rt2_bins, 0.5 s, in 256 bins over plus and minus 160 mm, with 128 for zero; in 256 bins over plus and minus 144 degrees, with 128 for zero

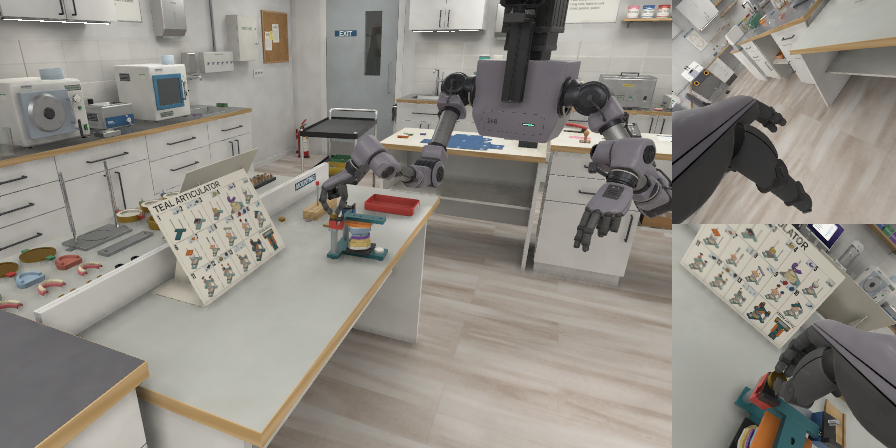R 613 -333 166, 1 -1 -100, 39 -92 1, 10, tips 14 36 123, 22 59 124, 5 62 125, -12 42 58, -28 39 53. L 470 360 214, 0 0 -100, -98 17 0, 96, tips 15 10 124, 26 -103 125, 5 -104 125, -11 -40 66, -27 -37 59. Base. Camera 1635 516 650, -72 -59 -37, -64 77 0

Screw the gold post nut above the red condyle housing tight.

0 128 127 129 128 128 96 254 128 128 128 128 127 128 128 128 128 128 129 126 128 128 127 128 128 128 128 128 128 0 128 128 128 128 128 128 128 128 128 128 128 128 128 128 128 128 128 128
